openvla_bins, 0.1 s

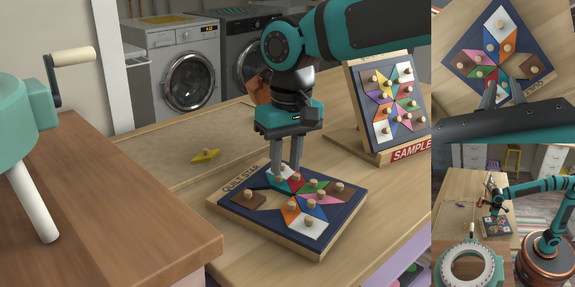R 129 41 650, 3 89 46, -93 19 -32, 29. Base. Camera 418, -3 -89 -46

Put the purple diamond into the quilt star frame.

128 119 145 129 115 121 66 128 128 128
